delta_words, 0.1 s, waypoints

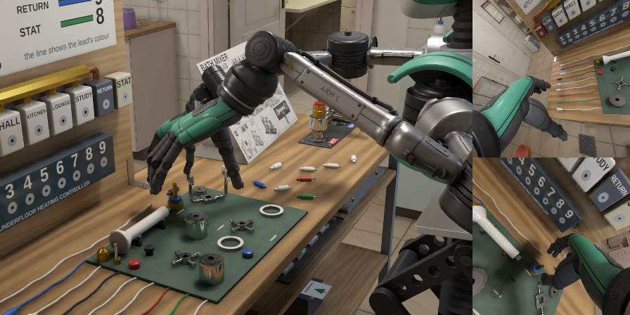R -142 537 1314, 0 100 1, -97 0 23, 46, tips 15 17 124, 24 77 126, 6 77 125, -10 40 66, -22 39 60. L -58 375 864, -1 100 0, 100 1 -2, 96, tips 15 12 123, 21 -106 124, 4 -106 125, -13 -107 122, -28 -104 102. Base. Camera 648, 0 36 93, 100 0 0

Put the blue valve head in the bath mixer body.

R left 1 down 13 away 1 open 1t500500500i500500499m500500500r500500499l500500500 L right 0 B500500500
